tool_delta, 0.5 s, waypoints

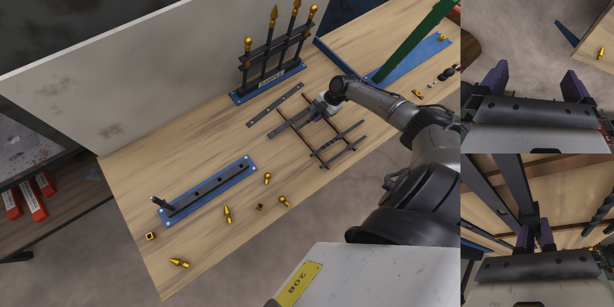R 367 794 482, -23 96 -15, 55 0 -83, 15. L -428 578 -280, 0 100 0, 71 0 71, 94. Base. Head -45 69. Camera 850, 0 93 37, 100 0 0

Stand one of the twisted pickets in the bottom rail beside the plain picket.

R363474464518540450485 L500500500 B500500500 E501500
